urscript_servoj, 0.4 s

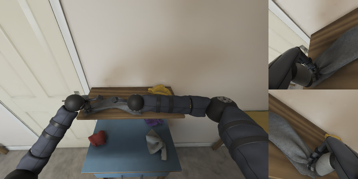R joints 79 18 -93 99 -147 88 -86, 582 -13 1148, 15 -2 -99, 97 -16 15, 0, tips 15 30 124, 21 44 123, 4 46 125, -12 47 122, -28 49 109. L joints 27 31 -21 113 9 -92 44, 576 283 1148, 14 6 -99, -93 -35 -15, 1, tips 15 -30 124, 21 -46 124, 4 -46 125, -13 -47 122, -27 -49 109. Torso joints 914. Base. Head 0 38. Camera 136 0 1638, 79 0 -62, 0 -100 0
servoj([1.3797, 0.3168, -1.6197, 1.7289, -2.5690, 1.5297, -1.5004]) # right
rq_move(254) # right
set_thumb([0.015, 0.030, 0.124]) # right
set_index([0.021, 0.044, 0.123]) # right
set_middle([0.004, 0.046, 0.125]) # right
set_ring([-0.012, 0.047, 0.122]) # right
set_little([-0.028, 0.049, 0.109]) # right
servoj([0.4766, 0.5492, -0.3607, 1.9708, 0.1522, -1.6043, 0.7627]) # left
rq_move(251) # left
set_thumb([0.015, -0.030, 0.124]) # left
set_index([0.021, -0.046, 0.124]) # left
set_middle([0.004, -0.046, 0.125]) # left
set_ring([-0.013, -0.047, 0.122]) # left
set_little([-0.027, -0.049, 0.109]) # left
set_torso([0.914])
set_base([0.000, 0.000, 0.0000])
set_head([-0.0015, 0.6641])

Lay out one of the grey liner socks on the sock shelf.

servoj([1.3807, 0.3147, -1.6154, 1.7196, -2.5539, 1.5268, -1.5107]) # right
rq_move(213) # right
set_thumb([0.016, 0.023, 0.124]) # right
set_index([0.022, 0.065, 0.127]) # right
set_middle([0.003, 0.066, 0.127]) # right
set_ring([-0.014, 0.068, 0.124]) # right
set_little([-0.031, 0.067, 0.111]) # right
servoj([0.4820, 0.5470, -0.3584, 1.9636, 0.1612, -1.6102, 0.7583]) # left
rq_move(215) # left
set_thumb([0.015, -0.024, 0.124]) # left
set_index([0.022, -0.064, 0.127]) # left
set_middle([0.003, -0.066, 0.127]) # left
set_ring([-0.015, -0.069, 0.124]) # left
set_little([-0.030, -0.067, 0.112]) # left
set_base([0.000, 0.000, 0.0002])
set_head([-0.0004, 0.6627])
